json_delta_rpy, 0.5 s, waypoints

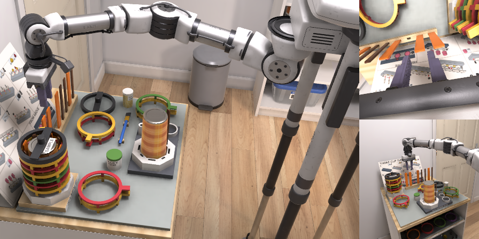R 901 119 215, -1 0 -100, -2 100 0, 31. Base. Camera 470 1077 1005, 3 -77 -64, -99 -11 8

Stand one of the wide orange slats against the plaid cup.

{"arm": {"position": {"x": -7.5, "y": 1.2, "z": -43.7}, "rotation": {"roll": 0.0, "pitch": -0.4, "yaw": -0.1}}, "base": {"forward": -0.1, "left": 0.2, "turn_left": 0.0}}
